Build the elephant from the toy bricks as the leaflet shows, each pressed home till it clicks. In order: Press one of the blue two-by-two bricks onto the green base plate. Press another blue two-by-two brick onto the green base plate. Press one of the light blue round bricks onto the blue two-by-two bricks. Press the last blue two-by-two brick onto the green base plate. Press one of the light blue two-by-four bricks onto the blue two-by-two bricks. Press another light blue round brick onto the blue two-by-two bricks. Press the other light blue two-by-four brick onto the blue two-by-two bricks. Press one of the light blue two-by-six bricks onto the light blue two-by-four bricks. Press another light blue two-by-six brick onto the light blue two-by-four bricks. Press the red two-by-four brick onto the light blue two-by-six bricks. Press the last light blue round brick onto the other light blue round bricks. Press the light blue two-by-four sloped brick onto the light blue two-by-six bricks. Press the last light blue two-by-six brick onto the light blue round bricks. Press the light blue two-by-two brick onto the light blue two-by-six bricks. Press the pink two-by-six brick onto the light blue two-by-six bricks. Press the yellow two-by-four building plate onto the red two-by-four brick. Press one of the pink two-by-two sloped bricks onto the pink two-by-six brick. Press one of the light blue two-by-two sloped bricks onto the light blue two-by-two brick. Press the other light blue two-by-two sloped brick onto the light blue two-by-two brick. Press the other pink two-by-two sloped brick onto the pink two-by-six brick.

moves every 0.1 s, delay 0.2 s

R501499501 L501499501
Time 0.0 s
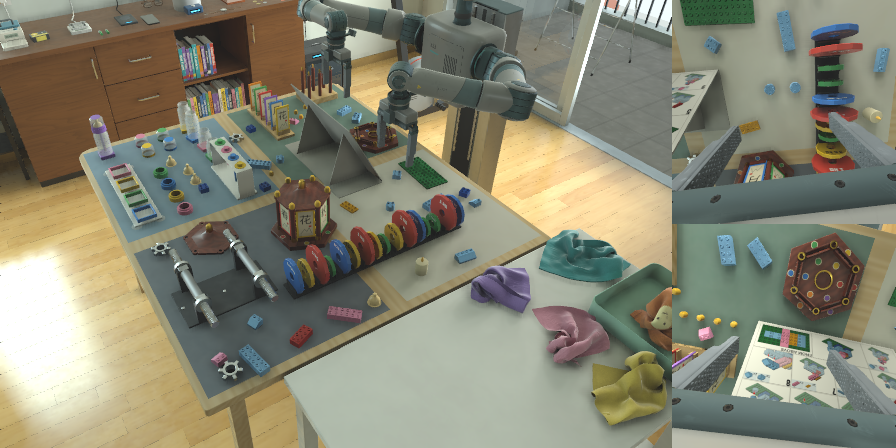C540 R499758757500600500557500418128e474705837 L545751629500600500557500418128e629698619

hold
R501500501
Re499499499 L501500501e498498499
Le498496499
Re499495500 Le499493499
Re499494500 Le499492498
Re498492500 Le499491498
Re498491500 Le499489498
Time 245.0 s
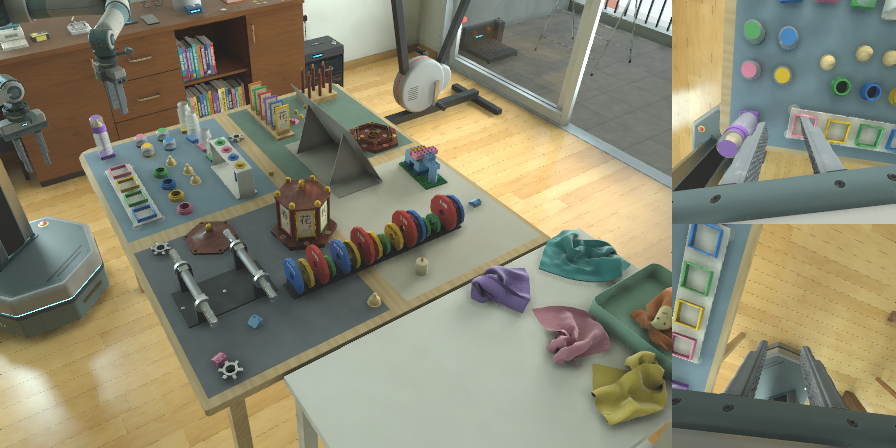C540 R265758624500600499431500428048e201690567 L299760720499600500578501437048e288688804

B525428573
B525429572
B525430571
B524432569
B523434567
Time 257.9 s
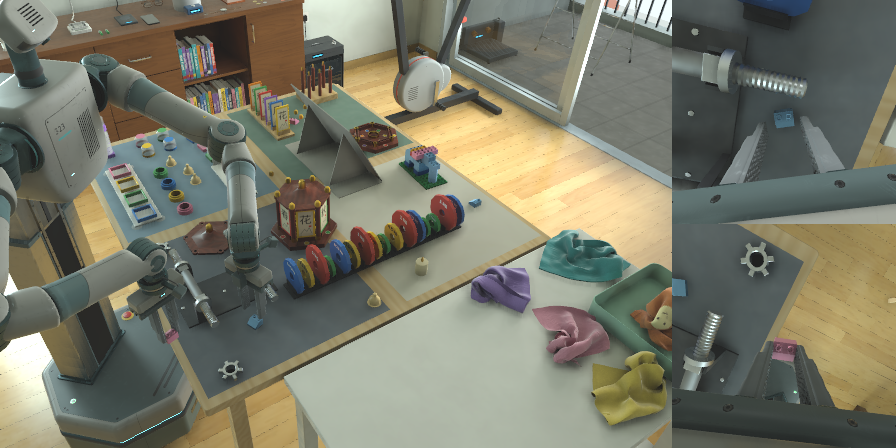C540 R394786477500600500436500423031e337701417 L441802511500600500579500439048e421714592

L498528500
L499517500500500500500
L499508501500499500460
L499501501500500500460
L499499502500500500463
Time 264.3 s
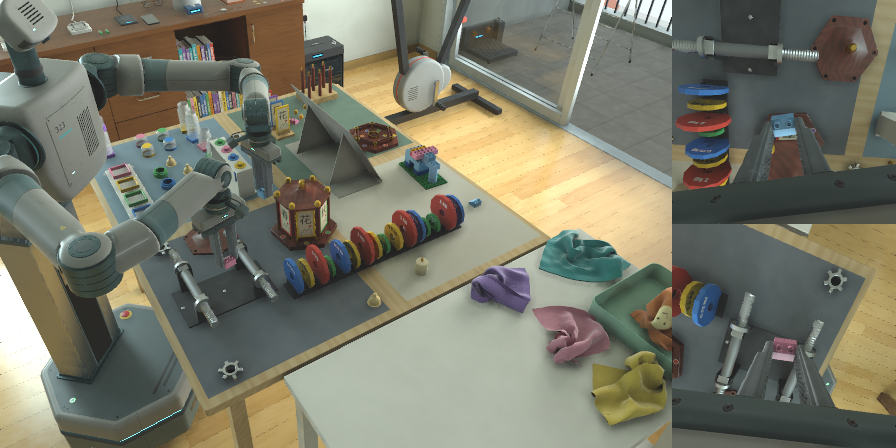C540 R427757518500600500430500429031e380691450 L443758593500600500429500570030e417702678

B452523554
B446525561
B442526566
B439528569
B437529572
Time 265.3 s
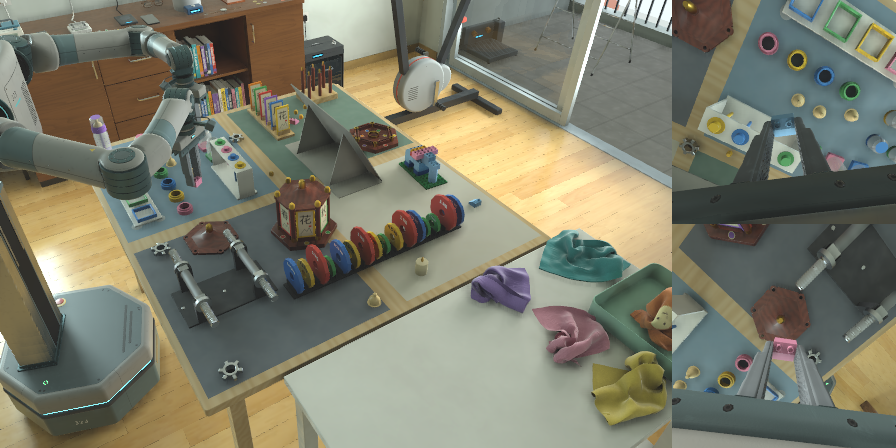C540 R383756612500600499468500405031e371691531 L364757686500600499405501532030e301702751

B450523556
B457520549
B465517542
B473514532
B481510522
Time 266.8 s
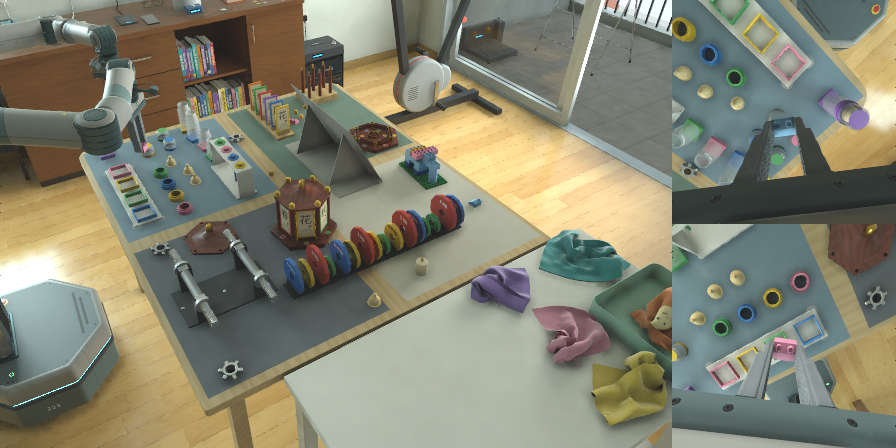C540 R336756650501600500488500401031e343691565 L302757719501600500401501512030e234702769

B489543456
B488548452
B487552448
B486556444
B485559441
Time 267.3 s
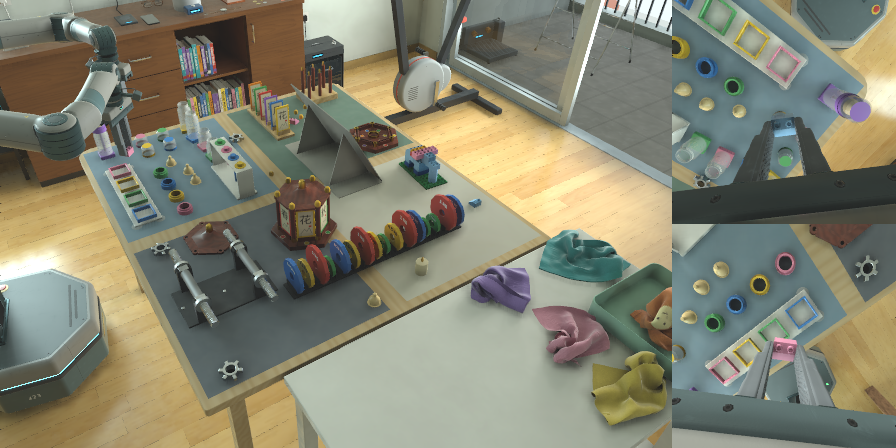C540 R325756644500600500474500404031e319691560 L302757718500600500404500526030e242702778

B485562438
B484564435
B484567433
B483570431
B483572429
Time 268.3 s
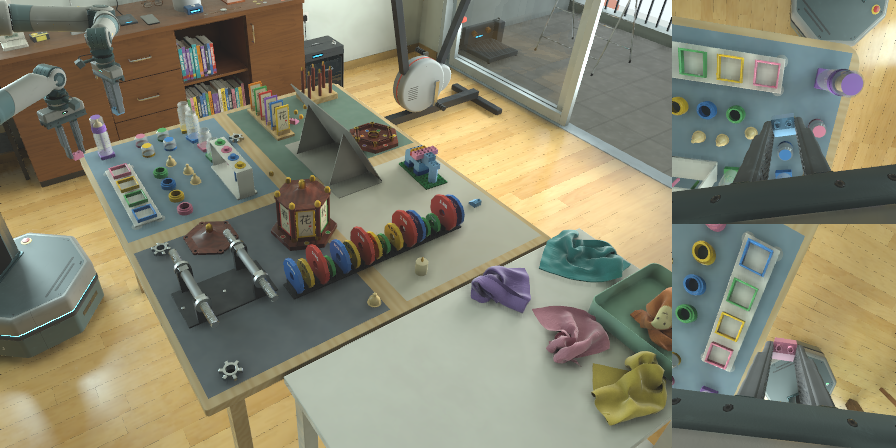C540 R285756640500600500432500427031e241691568 L299757716500600500427500568030e274702797

B483574425
B483573427
B483572428
B483570430
B484569431
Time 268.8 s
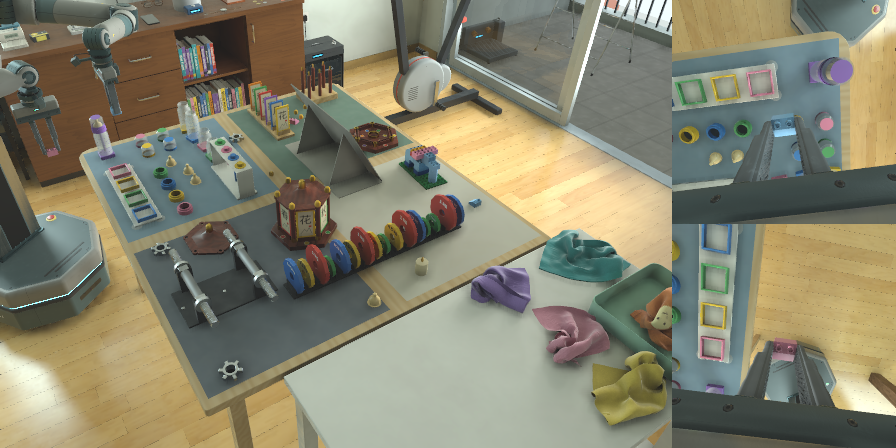C540 R263756646500600500414500448031e201691589 L297757715500600500448500586030e295702800

B484566434
B484564436
B485561439
B486558442
B487554446
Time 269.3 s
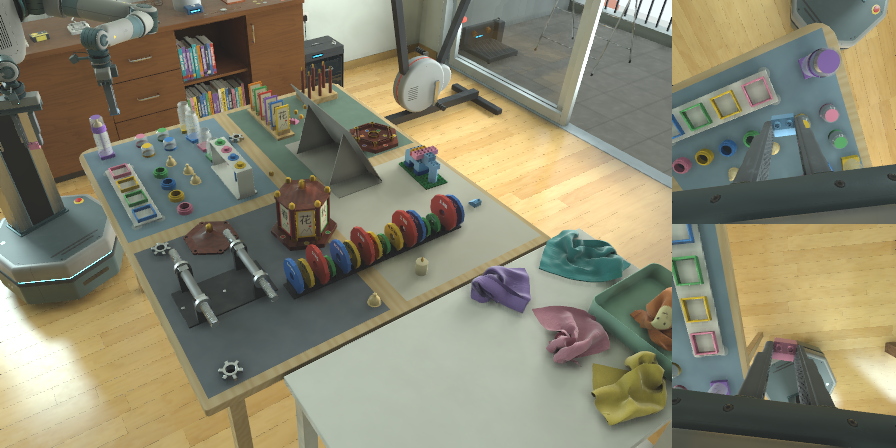C540 R246756657500600499404500471031e171691616 L295757715500600500471500596030e314702797

B487550450
B488546454
B489541458
B490537462
B491532467
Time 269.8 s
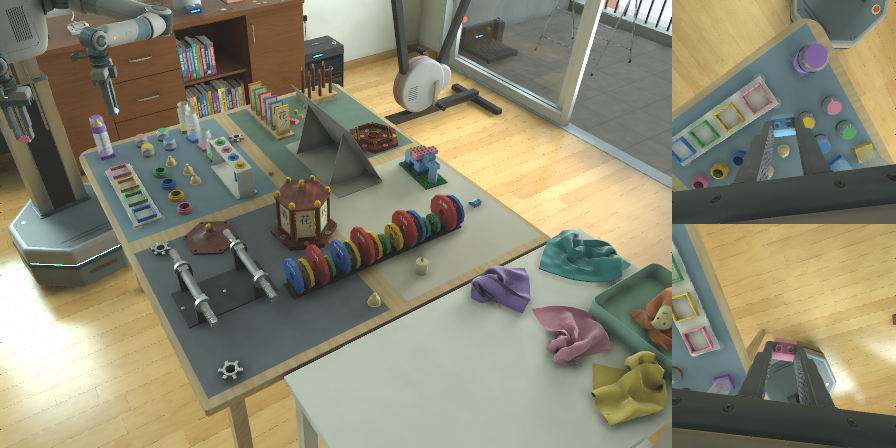C540 R234756668500600499400500490031e153691643 L294758716500600500490500600030e329702792

B492528472
B493523477
B495518482
B496512487
B498507493
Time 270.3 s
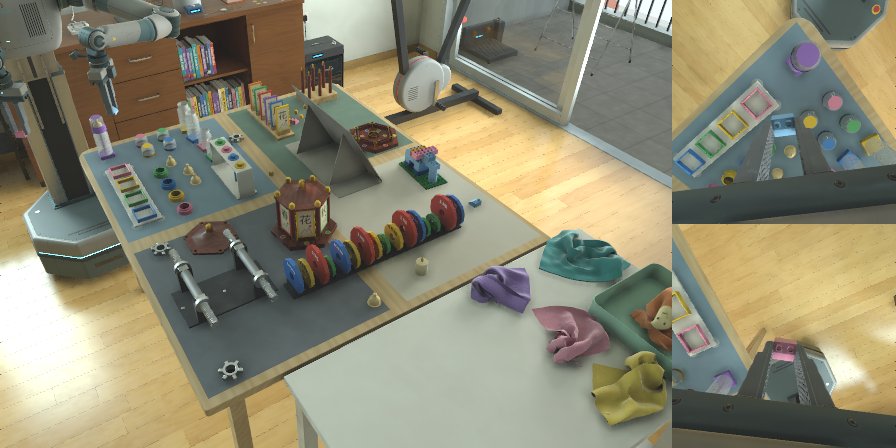C540 R228756675500600499400500502031e144691660 L294758716500600500502500600030e337702788

hold
B500503499
B499506499
B498510498
B497514498
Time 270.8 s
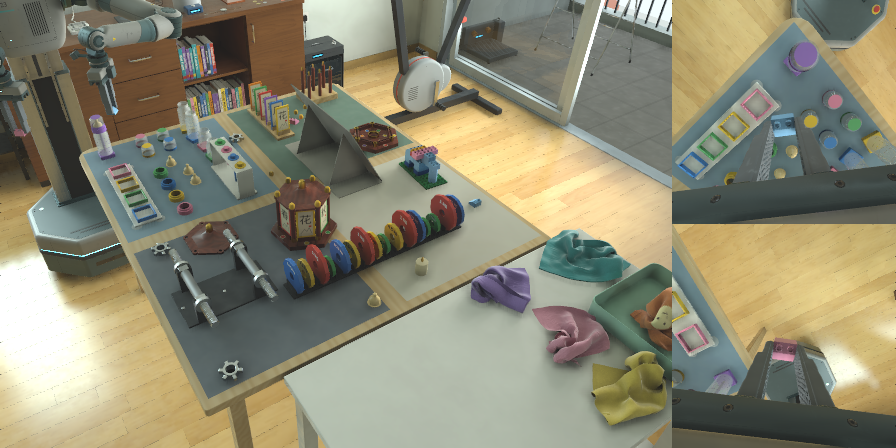C540 R227756677500600500400500504031e143691664 L293757716500600500505500600030e339702787

B496518497
B496521496
B496525496
B495528495
B494532495
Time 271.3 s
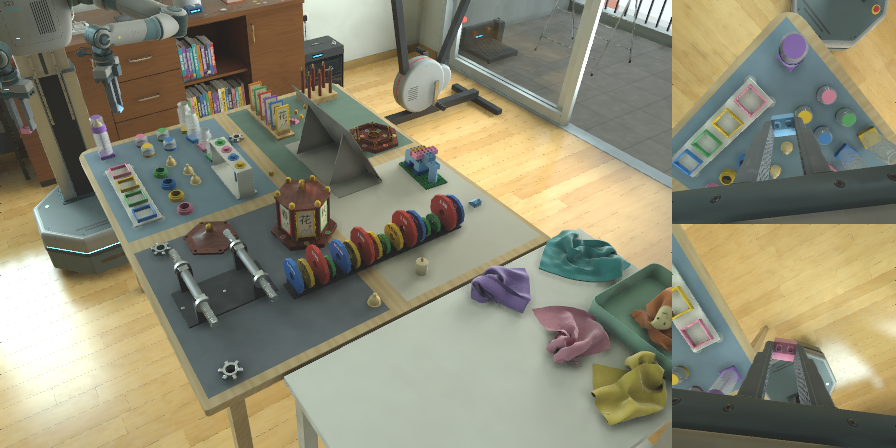C540 R231756682500600500400500505031e147691670 L298757720500600500506500600030e344702791

B494535494
B493539493
B493542493
B492545493
B492548492
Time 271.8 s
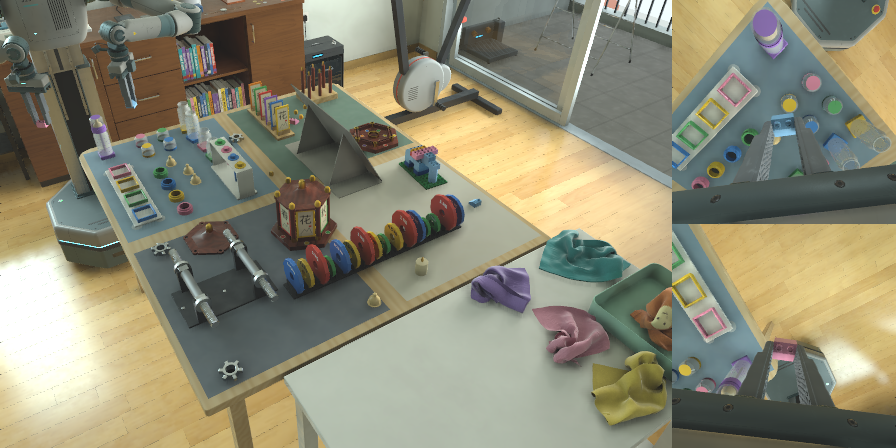C540 R243756694500600500400500508031e160691686 L310757731500600500508500600030e360702802

B491551491
B491554491
B490557490
B490560490
B489562489
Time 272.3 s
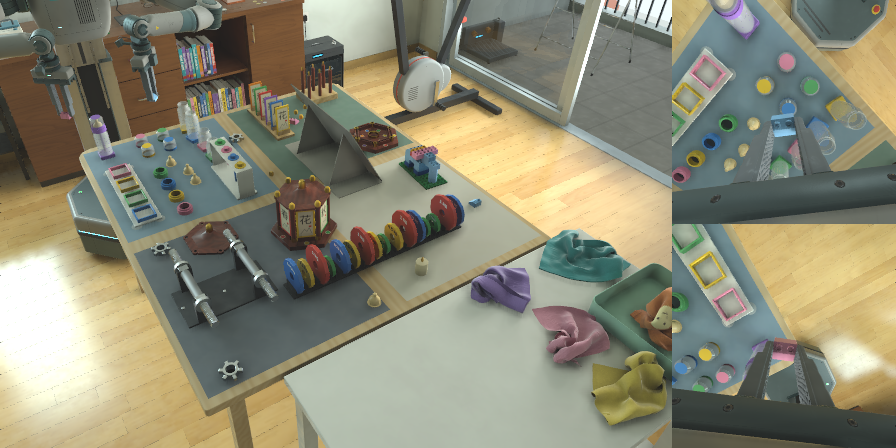C540 R257756709500600500401500510031e173691701 L326757743500600500511500599030e376702812

B489564489
B488566489
B488568489
B488569488
B488571488
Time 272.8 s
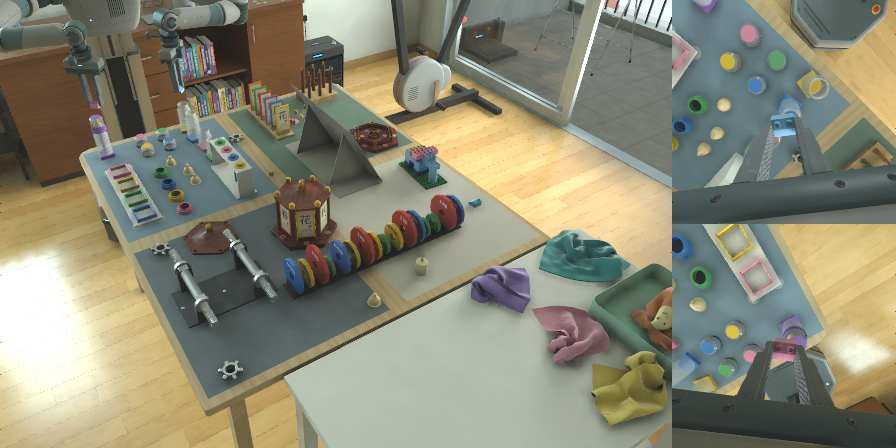C540 R278756728500600500401500514031e193691724 L348757760500600500515500599030e400702827

B488572488
B488574487
B487575487
B487576487
B487576487
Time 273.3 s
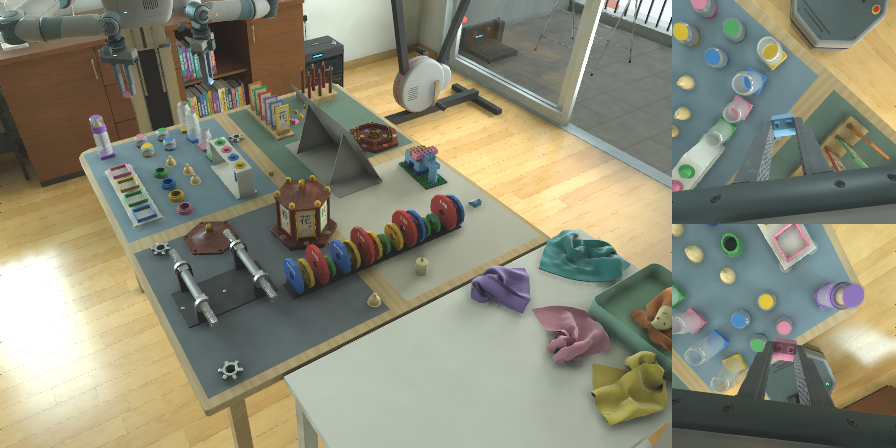C540 R303756749500600500402500519031e218691749 L374757778500600500519500598030e429702842

B487577487
B486578487
B487578487
B487577487
B487577487
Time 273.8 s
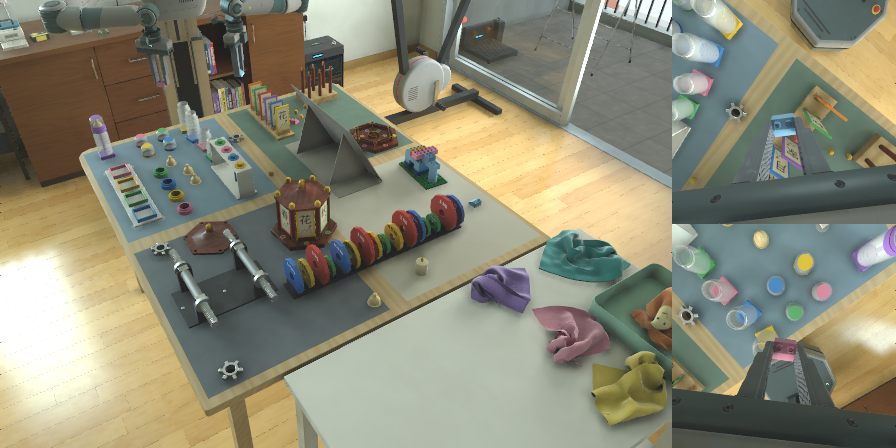C540 R330756771500600500403500524031e245691775 L403757796500600500524500597030e461702858

B487577487
B487576487
B487575487
B487574487
B488573488
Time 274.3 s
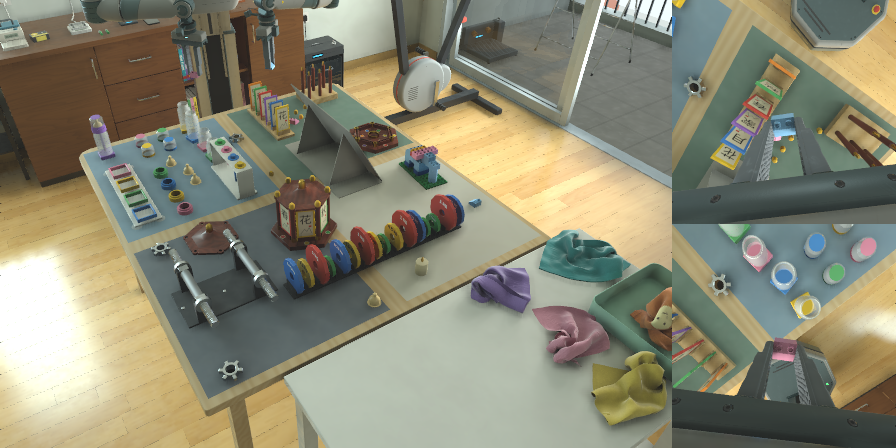C540 R359756791500600500404500528031e274691799 L433757813500600500528500596030e494702872

B488571488
B488570488
B488568488
B488567489
B489565489
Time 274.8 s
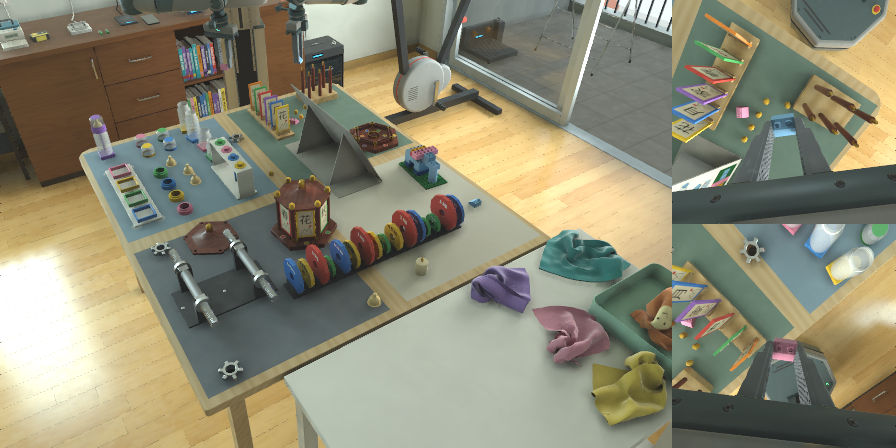C540 R390756811500600500406500533031e308691825 L464758829500600500533500594030e531702885

B489562489
B490559490
B490557491
B491555491
B491552491
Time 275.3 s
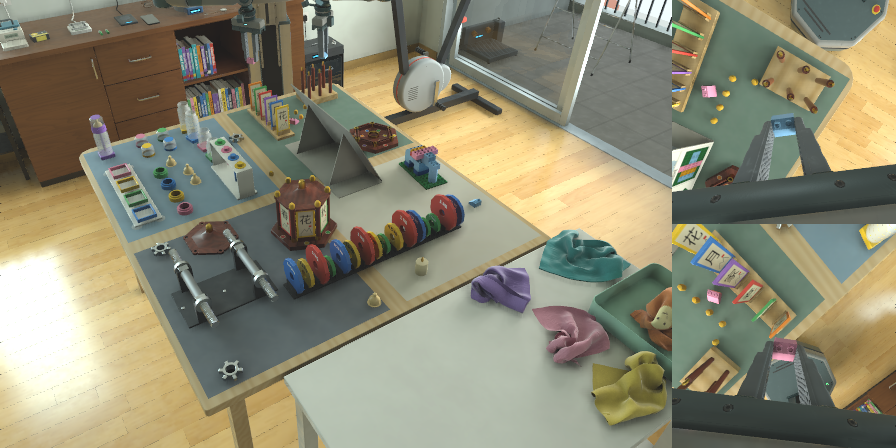C540 R412756824500600499407500536031e328691839 L488758839499600500537501593030e553702892

B491549491
B492546492
B492543493
B493540493
B494536494
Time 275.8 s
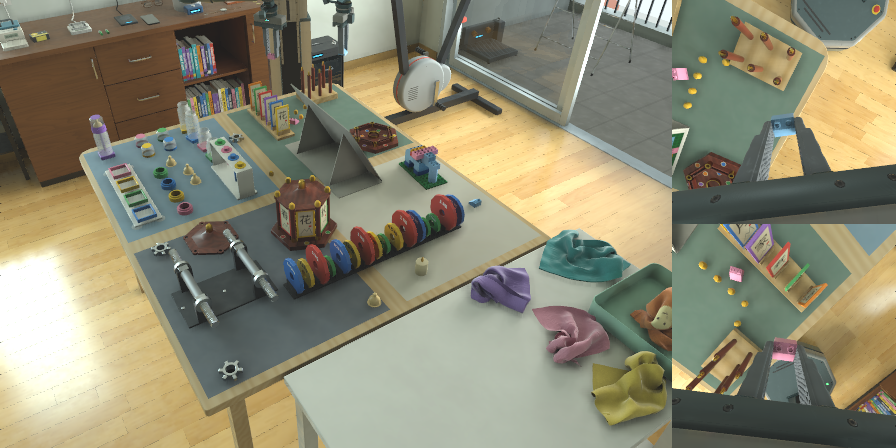C540 R433756835500600500408500539031e349691853 L509757848499600500540501592030e576702899

B495533494
B495529495
B495526495
B496522497
B496518497
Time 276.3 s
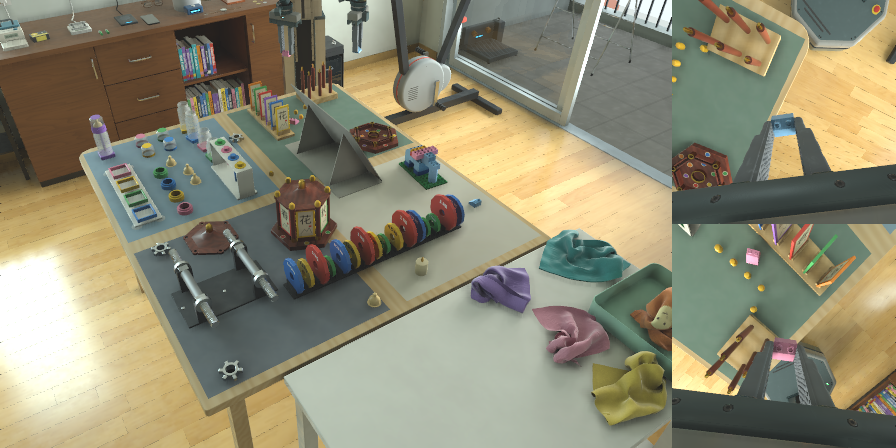C540 R447756842500600500409500541031e364691861 L523758853499600500542500591030e592702903

B497514498
B498511498
B499507499
hold
hold
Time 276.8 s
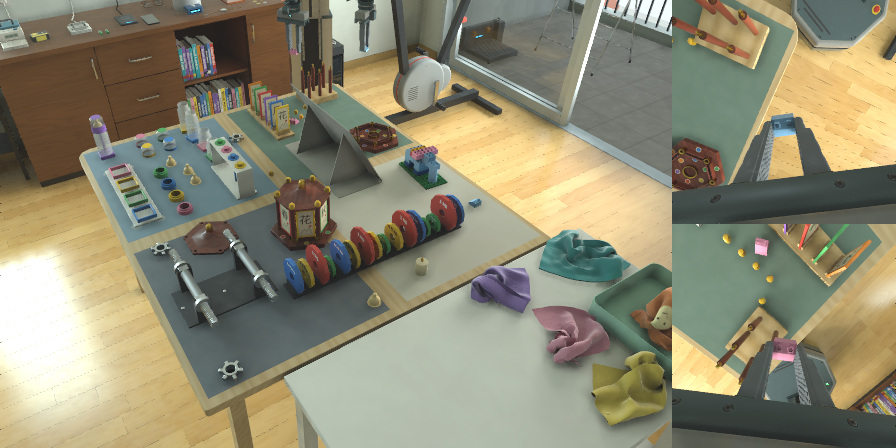C540 R454756846500600499409500542031e372691866 L531757856499600500542501591030e600702905

hold
B500501500
B502503498
B505508496
B509512494
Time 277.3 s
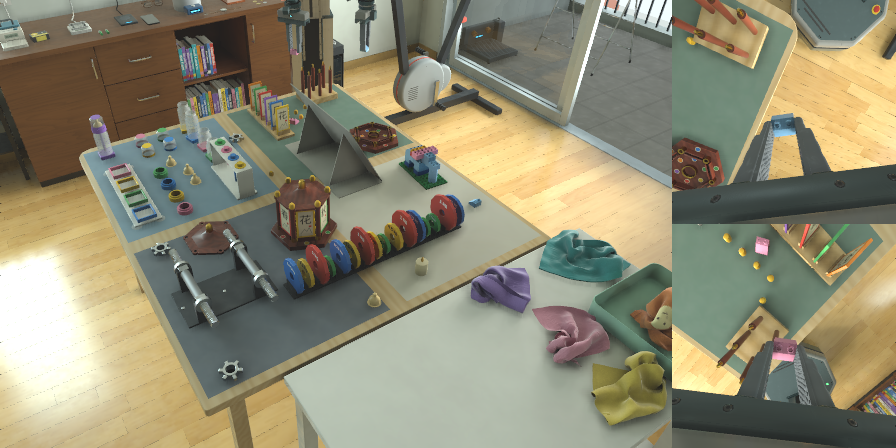C540 R455756846500600500409500542031e372691866 L531757856500600500543500591030e600702904

B512517492
B515521489
B517525487
B520529485
B523533483
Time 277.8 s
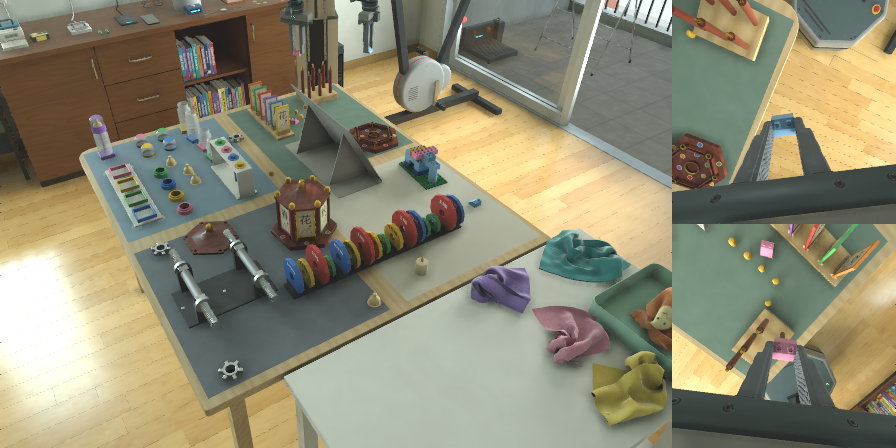C540 R459756842500600500411500545031e377691865 L535757851500600500545500589030e606702898

B526537481
B529540480
B531543478
B533547476
B535550474
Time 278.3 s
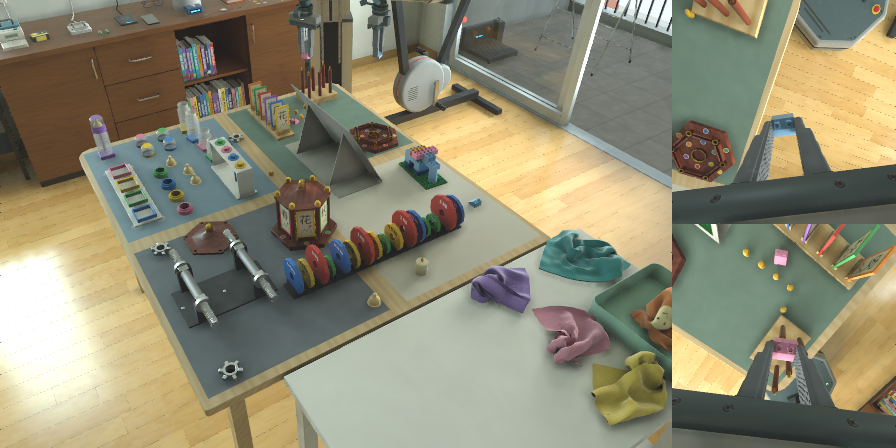C540 R469756834500600499414500550031e388691862 L546757838500600500550500586030e619702880

B538552473
B540554472
B541556471
B542558470
B543559469
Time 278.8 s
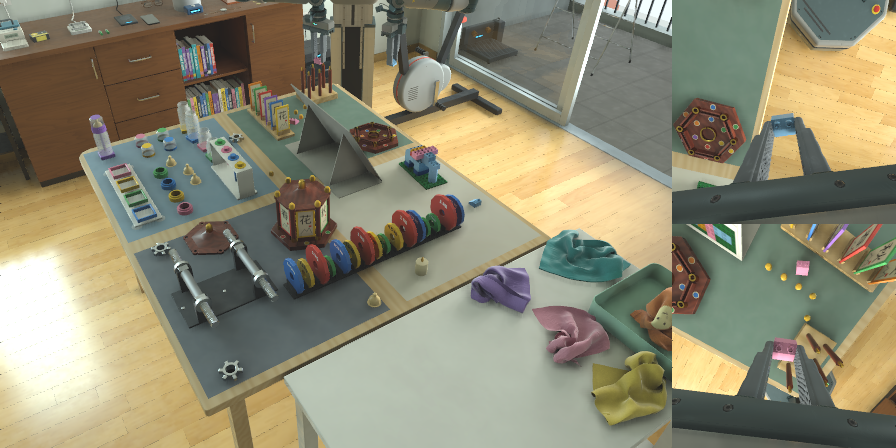C540 R483756820500600499419500558031e405691855 L559757816500600500558501581030e636702851

B544561469
B544561469
B545562468
B545562467
B545562468
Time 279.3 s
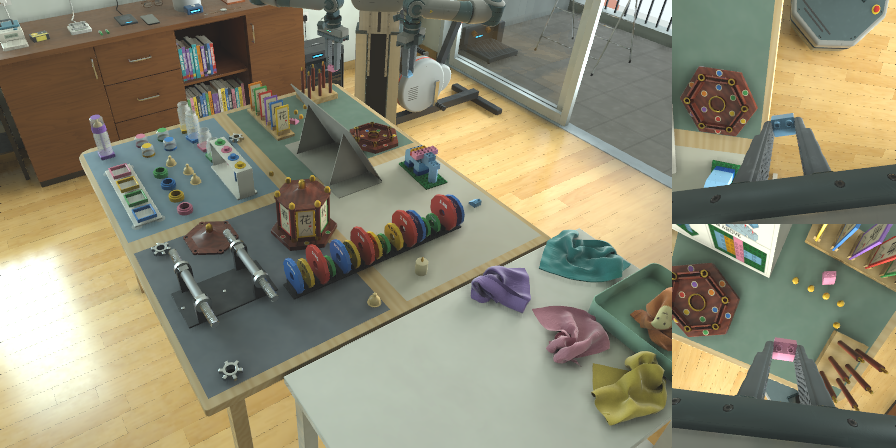C540 R499756799500600500427500568031e428691842 L575757786500600500568500573030e657702807

B545561468
B545561469
B543560469
B542558470
B541557470
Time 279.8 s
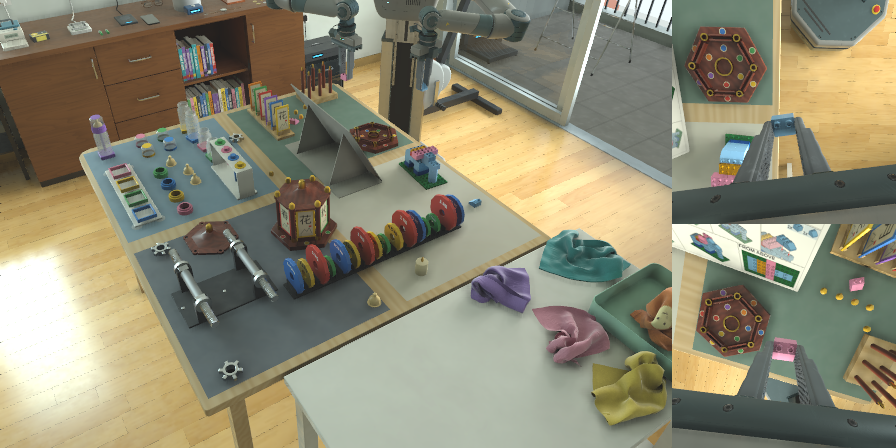C540 R510756780500600500434500576031e443691832 L584757759499600500576500565030e667702775

B540555472
B538553473
B536550474
B534547475
B531544477
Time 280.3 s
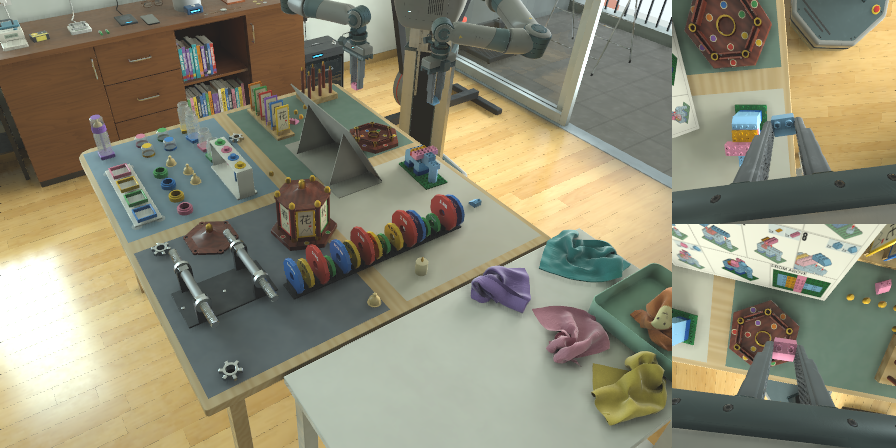C540 R520756760499600500443500582031e459691819 L591758731499600500582500557030e675702738

B529541479
B527538481
B524534483
B521530485
B518526486
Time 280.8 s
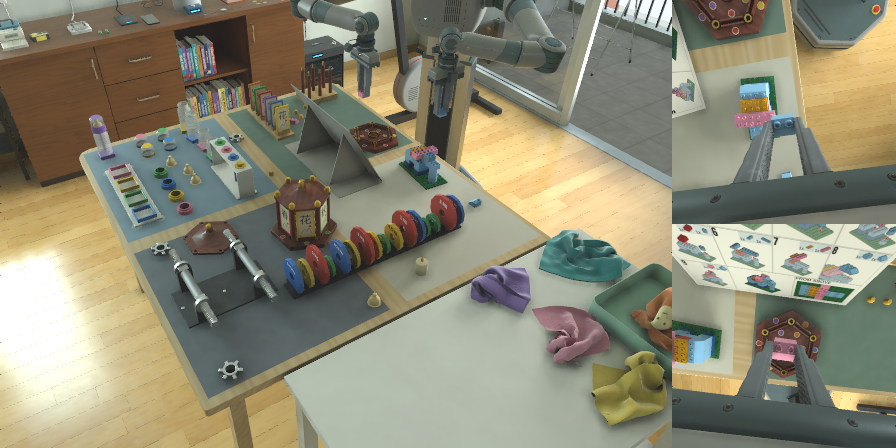C540 R526756742499600500450500587031e471691806 L595757707499600500587500549030e679702705

B515522488
B512517491
B509513494
B506509496
hold
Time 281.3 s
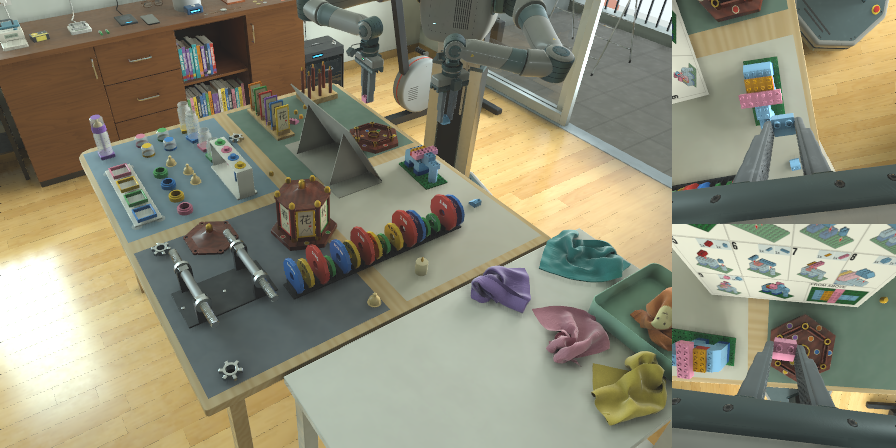C540 R528756734499600500454500589031e475691801 L595758696499600500589500546030e680702693

hold
hold
hold
hold
hold
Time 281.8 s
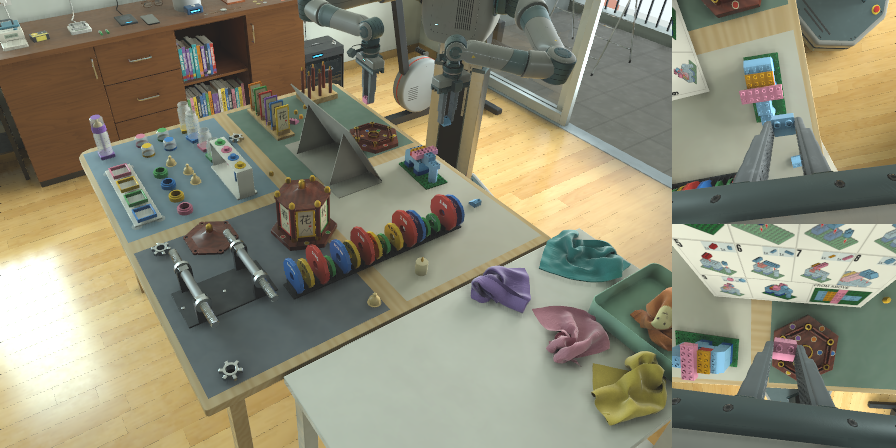C540 R529756733499600500455500589031e476691800 L595757694499600500589500545030e680702690

hold
hold
hold
L498505497
L495514491
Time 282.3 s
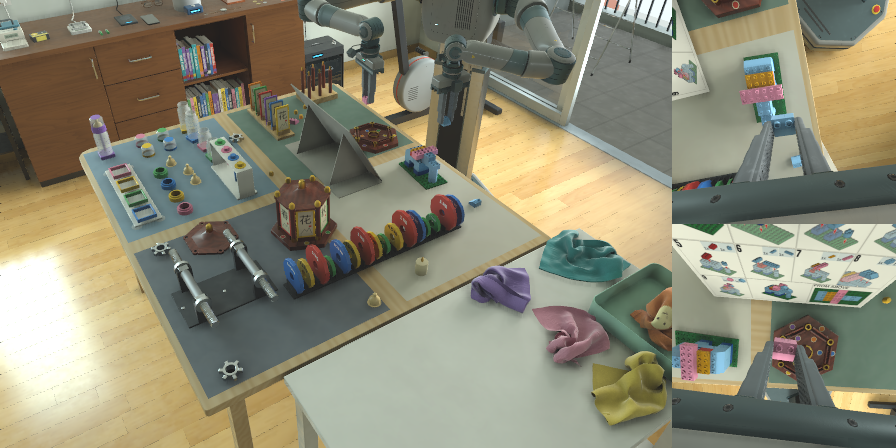C540 R529756733500600500455500589031e476691800 L595757694499600500589500545030e680702690

L490530481
L487544474
L485554471
L486557473499500500500
L490549481
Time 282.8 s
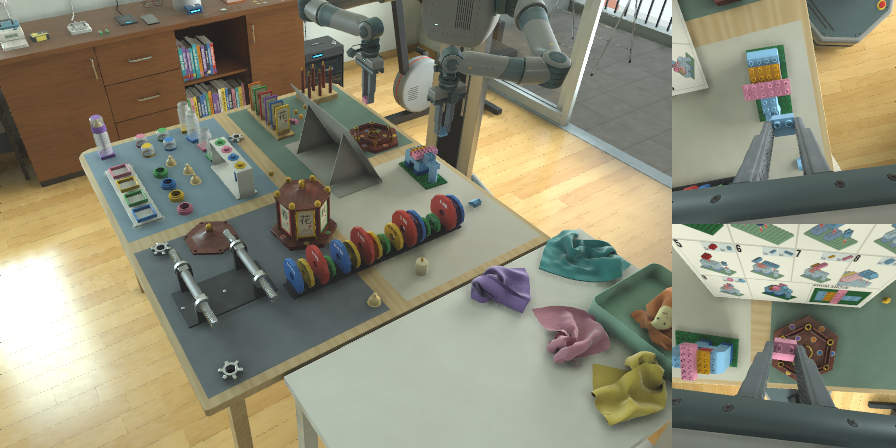C540 R529756733499600500455500589031e476691800 L591770687500600501589500545030e676708691

L495536489
L498520496
L500509499
hold
hold
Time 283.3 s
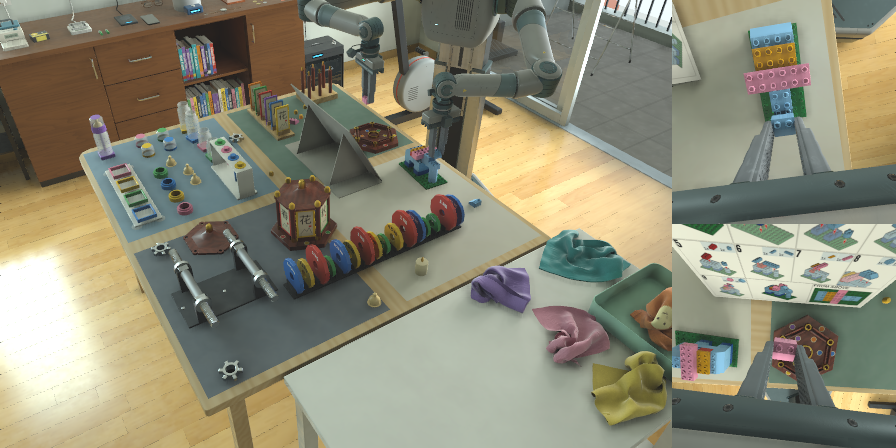C540 R529756733500600500455500589031e476691800 L588784681500600500589500545030e673715693

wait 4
L500499502
hold
hold
L500505502e496500500
L500511502
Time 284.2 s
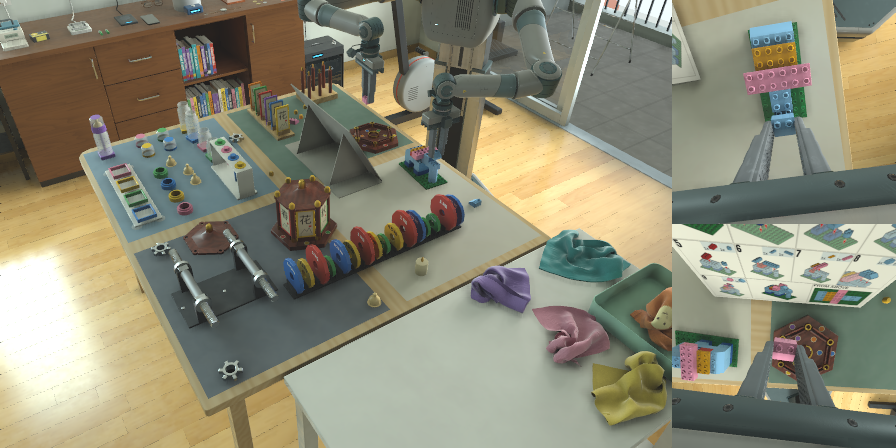C540 R529756733500600500455500589031e476691800 L588785682500600500589500545030e673716693

L500514502
L500513503500500500500
L500510502
L501508502
L500508502
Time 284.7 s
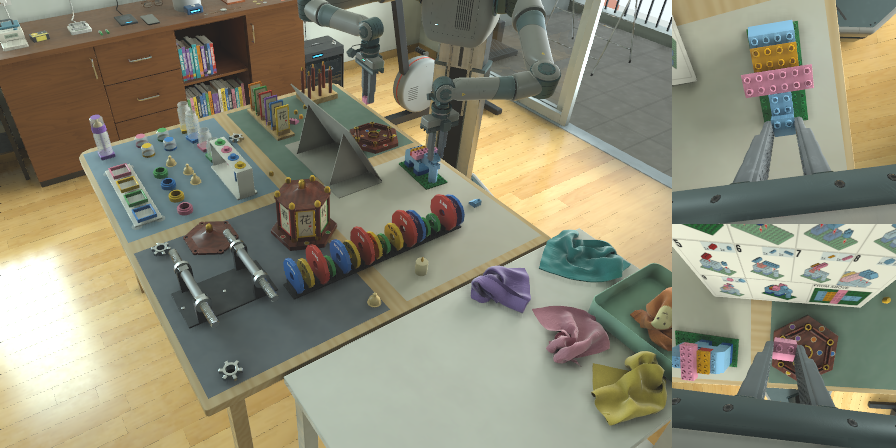C540 R529756733500600500455500589031e476691800 L588789682500600500589500545030e673717693

L500509502
L500511501
L501512501
L501506501
L501501501
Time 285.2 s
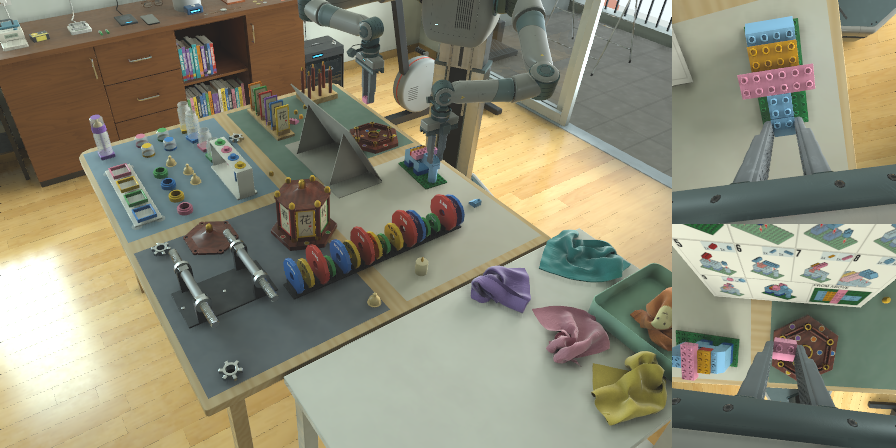C540 R529756733499600500455500589031e476691800 L588792682500600500589500545030e672719694

L501500501
hold
L501499501
hold
hold
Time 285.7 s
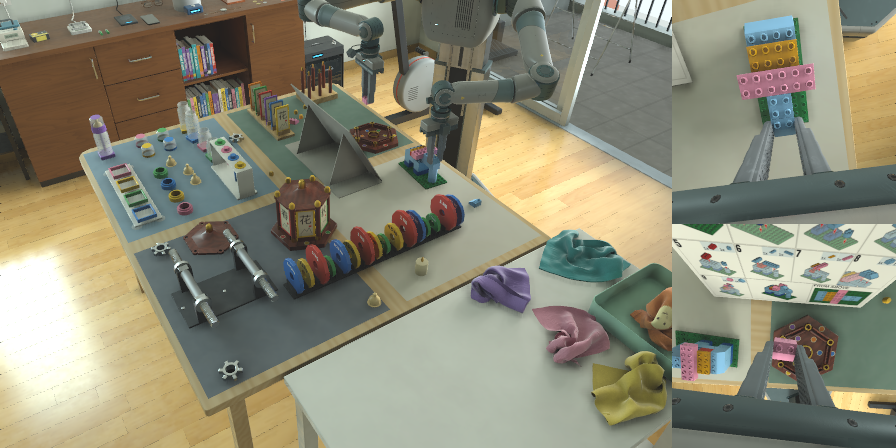C540 R529756733500600500455500589031e476691800 L588792682500600500589500545030e672719694

L500499501500500500510
L500498501
hold
L500497501
L500489501
L502481500
